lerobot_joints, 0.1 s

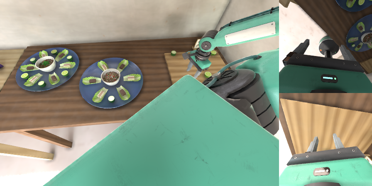R joints 35 113 -74 122 89 -49 -61, 277 -586 94, 1 0 -100, 96 -29 1, 52. L joints 104 40 -89 94 101 -98 55, 609 202 351, 0 0 -100, 0 -100 0, 110. Torso joints 685. Head -40 58. Camera 107 -46 642, 40 -34 -85, -64 -77 0
{"right_j1.pos": 34.9, "right_j2.pos": 113.5, "right_j3.pos": -73.8, "right_j4.pos": 121.8, "right_j5.pos": 88.6, "right_j6.pos": -48.8, "right_j7.pos": -61.0, "right_grip.pos": 48, "left_j1.pos": 103.8, "left_j2.pos": 39.9, "left_j3.pos": -89.5, "left_j4.pos": 94.1, "left_j5.pos": 101.3, "left_j6.pos": -98.5, "left_j7.pos": 55.1, "left_grip.pos": 100, "t1.pos": 685.3, "pan.pos": -40.1, "tilt.pos": 57.9}

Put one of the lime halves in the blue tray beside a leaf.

{"right_j1.pos": 36.4, "right_j2.pos": 116.3, "right_j3.pos": -78.9, "right_j4.pos": 115.0, "right_j5.pos": 95.4, "right_j6.pos": -46.1, "right_j7.pos": -72.6, "right_grip.pos": 48, "left_j1.pos": 103.8, "left_j2.pos": 39.9, "left_j3.pos": -89.5, "left_j4.pos": 94.1, "left_j5.pos": 101.2, "left_j6.pos": -98.5, "left_j7.pos": 55.1, "left_grip.pos": 100, "t1.pos": 685.5, "pan.pos": -40.1, "tilt.pos": 57.9}
